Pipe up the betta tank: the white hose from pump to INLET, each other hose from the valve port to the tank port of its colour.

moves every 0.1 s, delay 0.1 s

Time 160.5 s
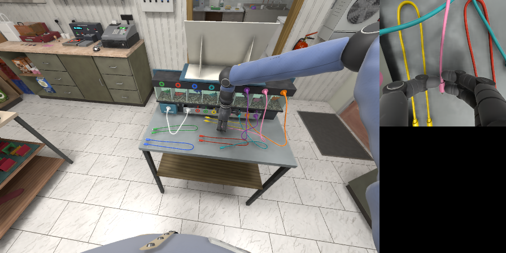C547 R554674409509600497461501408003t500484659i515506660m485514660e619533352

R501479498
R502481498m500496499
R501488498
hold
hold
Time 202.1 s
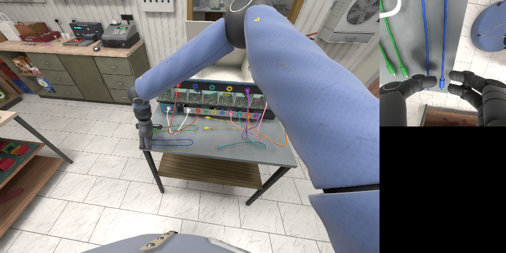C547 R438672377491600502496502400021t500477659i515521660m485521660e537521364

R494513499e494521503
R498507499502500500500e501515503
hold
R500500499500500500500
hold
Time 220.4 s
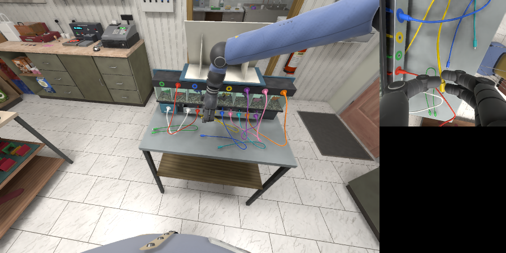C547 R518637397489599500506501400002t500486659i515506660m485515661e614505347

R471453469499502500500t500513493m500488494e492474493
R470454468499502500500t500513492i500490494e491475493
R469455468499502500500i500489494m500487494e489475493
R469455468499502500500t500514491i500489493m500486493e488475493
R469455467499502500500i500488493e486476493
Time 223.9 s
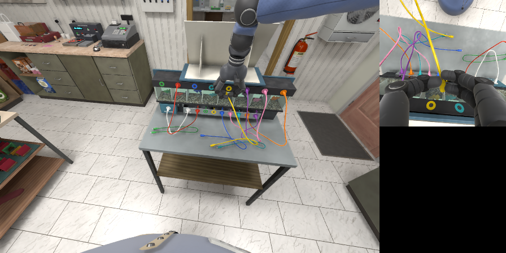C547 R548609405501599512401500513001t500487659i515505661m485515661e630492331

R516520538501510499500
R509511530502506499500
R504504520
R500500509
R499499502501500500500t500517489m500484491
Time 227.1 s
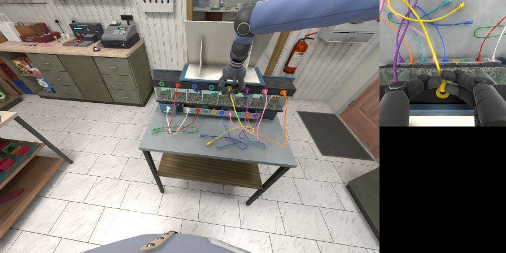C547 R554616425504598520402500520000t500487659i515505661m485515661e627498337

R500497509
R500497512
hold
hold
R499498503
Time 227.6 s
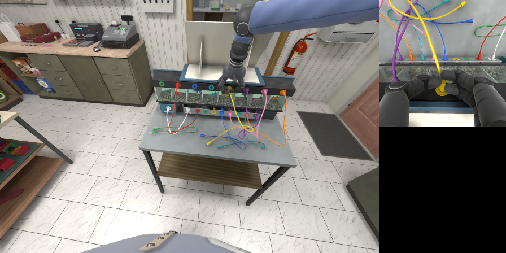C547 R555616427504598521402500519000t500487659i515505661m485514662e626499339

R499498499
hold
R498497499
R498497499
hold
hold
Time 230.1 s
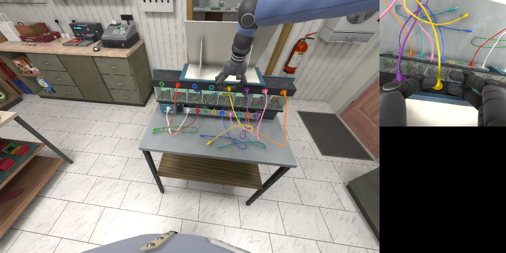C547 R551609422498598520400500491021t500477658i515521660m485522660e629493333

R486500485498469499500e504499497
R487503479498469499500e505499496
R486505473498468499500e506499495
R487509467498468499500e506501496
R487513462498469499500e505501497
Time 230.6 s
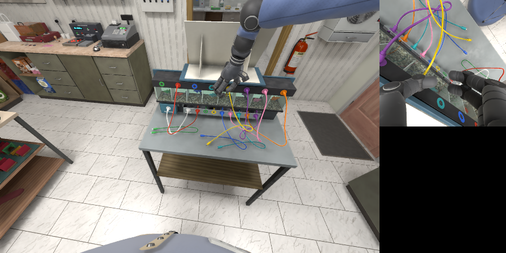C547 R543611410490599513424501435021t500477658i515521660m485521660e631491330

R487519461498469498500e503503500
R487526462499469498500e501507503
R487532466499469498500e498510507
R487535469499468499500e495512511
R487539471499468499500e492514514
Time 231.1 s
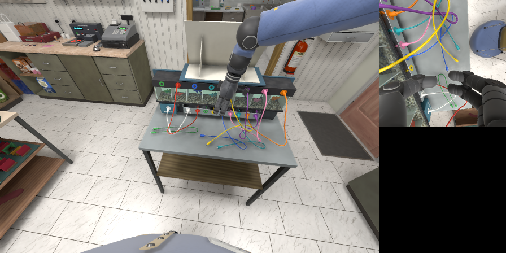C547 R537625391488599504475501403021t500477658i515521660m485521660e630493332

R487541473499469499500e489517517
R489545477500469499500e486521519
R491549483500469499500e484524521
R496551492500472499500e487530521
R501548503501477499500e497543519
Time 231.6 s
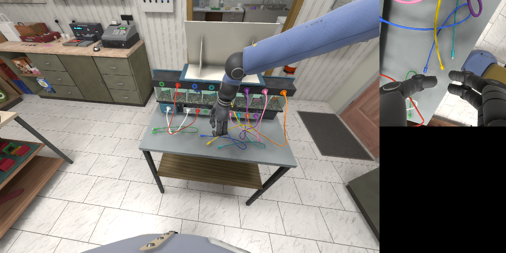C547 R532651378490599496534499406021t500477658i515521660m485521660e622505343

R504539509501484500500e502541514
R504526510501491500500e503530508
R503512506e503521504
R501503502e504511501
R499498500500500500500e502504500
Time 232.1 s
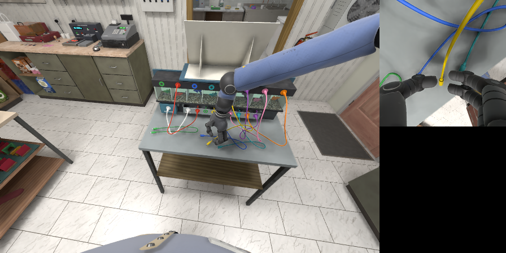C547 R534667382491599494553500415021t500477658i515521660m485521660e623519347

hold
hold
hold
R499499499
R498499499501500499500
R496502498505500493500
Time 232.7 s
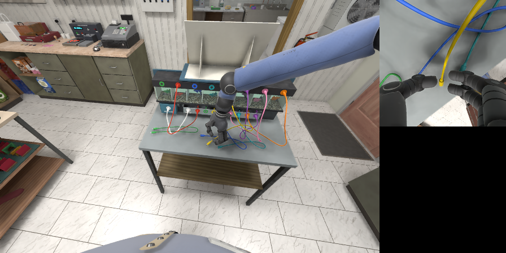C547 R534667382491599494553500415021t500477658i515521660m485521660e622519348

R493505496508501487500
R489509494511501482500e453507524
R489511494512501480500e450523527
R492511495509500484500e461525521
R495510497506500490500e473521514
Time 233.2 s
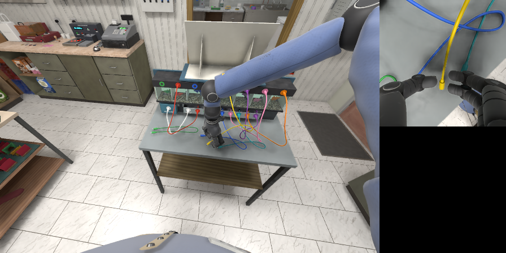C547 R531672381517598511552500415021t500477658i515521660m485521660e601524358

Re486513507
hold
R499500498
hold
R498499499
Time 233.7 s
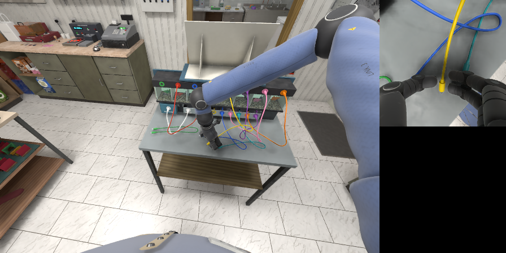C547 R531674380523596514552500415021t500477658i515521660m485521660e597527360

hold
hold
hold
R500499499t500504500i500495500m500495500
R500498499
Rt500504500i500495500m500495500
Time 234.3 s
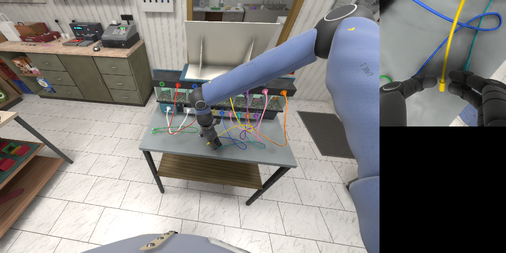C547 R531674380523596514552500415017t500479658i515519660m485519660e597527360

Rt500503500i500495500m500495500
R499499499t500503500i500495500m500495500
Rt500503500i500495500m500495500
Rt500504500i500495500m500495500
Rt500499500i500495500m500499500
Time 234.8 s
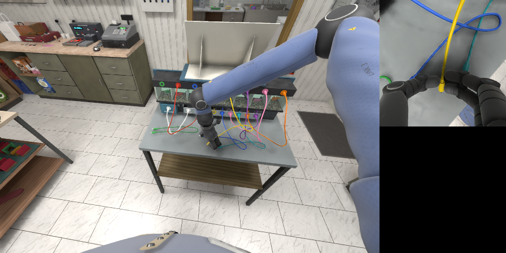C547 R531674380523596514552500415006t500483659i515512660m485513660e597527360

Ri500495500
Ri500494499
Ri500494500
Rt500503499i500499499m500498499
Rt500506498i500498498m500496498
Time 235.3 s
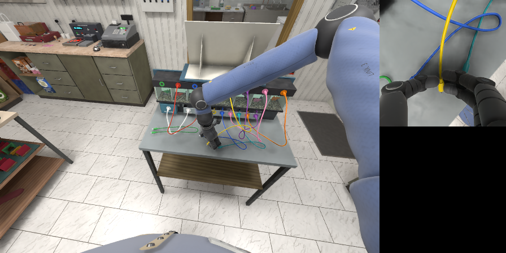C547 R531674380523596514552500415005t500482659i515506661m485512661e597527360

Rt500509496i500497497m500494497
R499496499
R499491499m500493497
R500485500i500495497
R501480500
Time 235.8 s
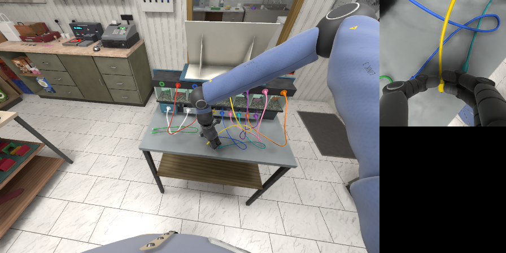C547 R531672380523596514552500415003t500483659i515506660m485512661e598525360

R502479501
R502483501
R501490501
hold
hold
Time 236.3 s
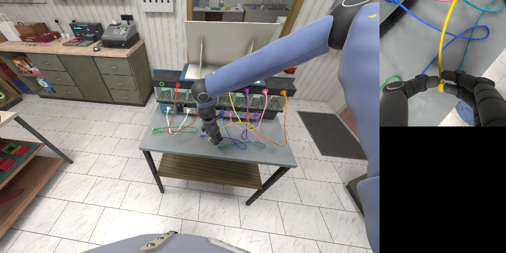C547 R532664381523596514552500415003t500483659i515506660m485512661e600520358

hold
R499494503500503500500t500512493i500492495m500489494
R500489509499508502500t500518489i500488492m500485491
R501490517498514503500t500519488i500487492m500484491
R501495523498520505500t500518489i500488493
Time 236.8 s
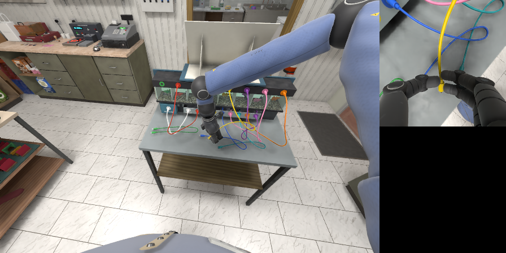C547 R532662383523597512547500412001t500484659i515505659m485512660e602519357

R501498523499525506500t500514491i500491495m500487494e510512499
R502499520499528506500t500513492i500492495m500488494e512511498
R501499514500528506500t500515490i500490494m500486493
R501499509501528505500t500517489i500489493m500485492
R502499506501529505500t500519488i500488492m500483491
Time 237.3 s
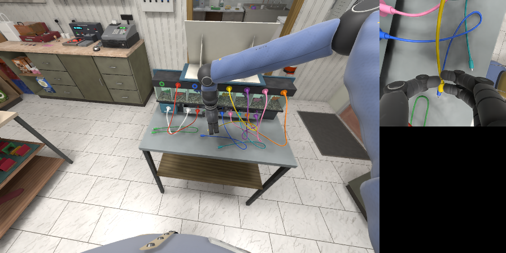C547 R533661394515599499496500400001t500484660i515504660m485512661e609525355

R501499505501529505500t500519487i500487492
R501501503502529505500
R500500503503529505500t500519487m500482490e518514494
R501499504503528505500
R502498506504528505500
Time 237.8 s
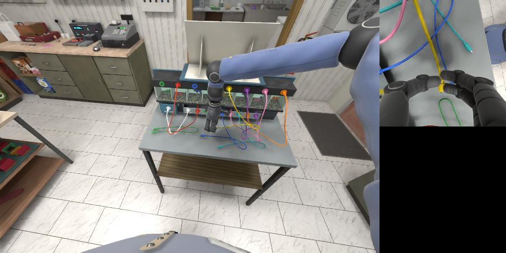C547 R534662397504600497443500418000t500485660i515504660m485512661e619533352

R503498508505529505500
R503497510506528505500
R503496513506528504500e514509493
R502494516507528504500e511505494
R502491519508528503500
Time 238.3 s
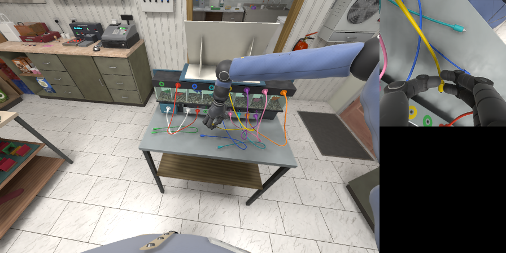C547 R535660404497600507408500460000t500485660i515504660m485512661e628538348

R502488520508528502500
R500487521507526501500
R499491521506524500500
R498501520505519500500
R499511517503513500500
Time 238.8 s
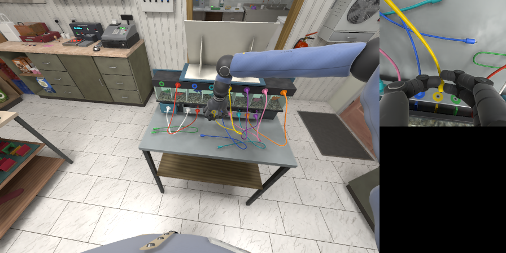C547 R536656417501598520400500508000t500485660i515504660m485512661e625539350

R500514511502507500500e491509506
R500512506t500517489i500489493m500484492
R500507502501501500500m500485492
Rt500514492i500491495m500487494
Rt500511493i500494496m500490495
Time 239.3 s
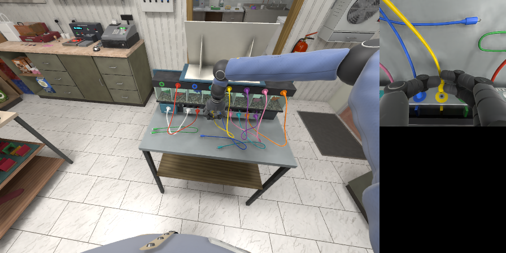C547 R537663421504598522402499518001t500485660i515504660m485512661e623543351

hold
Rt500511493i500493496
hold
hold
R499498505501499499500
R499498510501498499500
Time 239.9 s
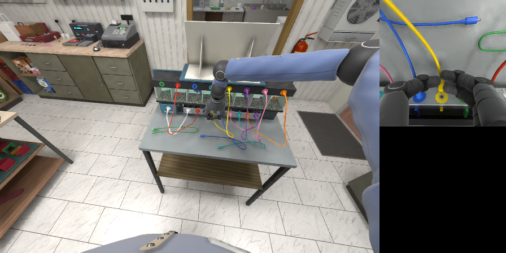C547 R537663421504597522402500518001t500485660i515504660m485512661e622543352

R499499509
R500500506
R500500504
R500499504
Rt500513492i500492495m500488494
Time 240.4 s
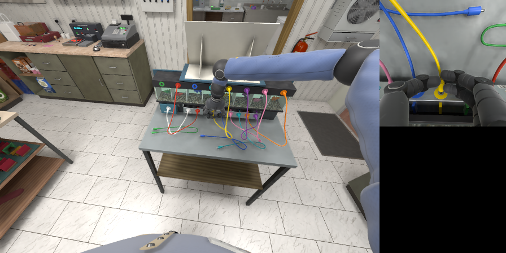C547 R537663426504597523401500516001t500485660i515504660m485512661e621544353

Rt500515491i500490494m500487493
Rt500516489i500489493m500485492
Rt500518488i500488492m500484491
Rt500519487i500487491m500483490
Rt500520486i500486491m500482490
Rt500523484i500484489m500480488
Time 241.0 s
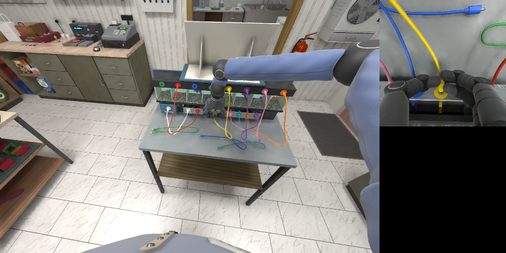C547 R537663426504597523401500516000t500485660i515504660m485512661e621544353

R500498503t500525482i500483488m500478487
Ri500482487m500478486
R500498504501499500500t500525481m500477486
hold
R500498506
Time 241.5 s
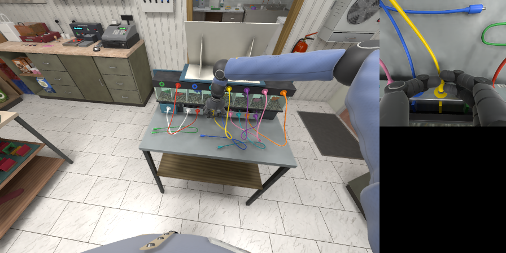C547 R538663426504597524401500515000t500485660i515503660m485512661e622544353

R500498509
R501498512
R502498514500500500500
R501498511
R501498510
